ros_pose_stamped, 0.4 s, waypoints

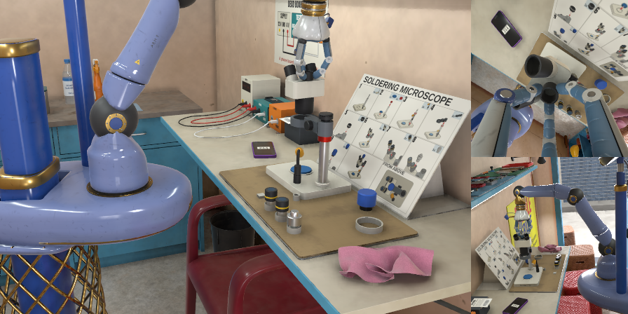R 526 159 301, -4 14 -99, 43 -89 -15, 23, tips 0 -21 146, 19 10 145, -15 8 145. Base. Camera 397 -1118 507, -4 95 -32, 100 4 -1
pose: {position: {x: 0.5256, y: 0.1592, z: 0.3006}, orientation: {x: -0.973, y: -0.220, z: 0.006, w: 0.075}}
gripper: {position: 0.0235}
thumb: {thumb_x: 0.0000, thumb_y: -0.0208, thumb_z: 0.1460}
index: {index_x: 0.0186, index_y: 0.0096, index_z: 0.1452}
middle: {middle_x: -0.0153, middle_y: 0.0084, middle_z: 0.1447}
base: {forward: 0.0000, left: 0.0000, turn_left: 0.000}

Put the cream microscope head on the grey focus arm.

pose: {position: {x: 0.5245, y: 0.1590, z: 0.2790}, orientation: {x: -0.973, y: -0.220, z: 0.006, w: 0.076}}
gripper: {position: 0.0087}
thumb: {thumb_x: 0.0010, thumb_y: 0.0012, thumb_z: 0.1340}
index: {index_x: -0.0037, index_y: -0.0080, index_z: 0.1292}
middle: {middle_x: 0.0027, middle_y: -0.0026, middle_z: 0.1337}
base: {forward: 0.0000, left: 0.0001, turn_left: 0.000}
